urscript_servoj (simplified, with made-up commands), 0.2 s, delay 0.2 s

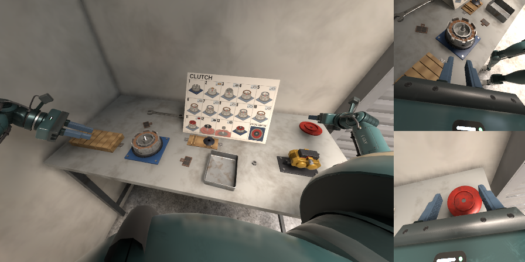R joints 4 55 30 54 -117 40 -25, 426 -798 86, 71 -41 -57, -50 -87 0, 79. L joints 67 31 -46 40 -77 94 -88, 600 236 158, -3 -76 -64, -100 3 1, 26. Torso joints 453. Base. Head -19 44. Camera 107 -27 534, 68 -24 -69, -33 -94 0
right: servoj([0.0632, 0.9563, 0.5283, 0.9415, -2.0432, 0.6957, -0.4407])
right: rq_move(71)
left: servoj([1.1674, 0.5485, -0.7961, 0.7044, -1.3379, 1.6419, -1.5329])
left: rq_move(195)
set_torso([0.453])
set_base([0.000, 0.000, 0.0000])
set_head([-0.3361, 0.7672])

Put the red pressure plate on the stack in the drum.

right: servoj([0.0793, 0.9351, 0.5159, 0.9005, -2.0226, 0.6591, -0.4897])
left: servoj([1.1681, 0.5475, -0.7963, 0.7025, -1.3382, 1.6421, -1.5336])
set_base([0.000, 0.000, 0.0001])
set_head([-0.3349, 0.7657])
